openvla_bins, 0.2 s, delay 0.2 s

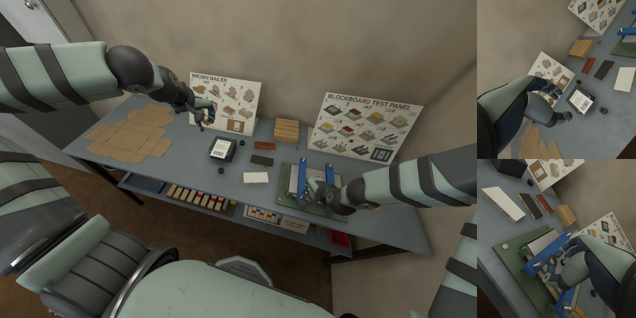R 263 129 611, 1 57 82, 7 -82 57, 11, tips 14 22 91, 15 54 92, 6 38 54, -8 35 49. L -106 -115 522, 0 60 80, -45 72 -54, 36, tips 12 -15 104, 20 -63 105, 6 -63 105, -8 -34 55. Base. Head 17 53. Camera 695, 0 -60 -80

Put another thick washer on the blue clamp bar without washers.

128 130 129 128 128 127 0 128 128 128 128 128 128 128 128 128 128 128 128 128 128 128 128 128 128 112 128 128 128 128 128 128 128 128 128 128 128 128 128 128 128 128 128
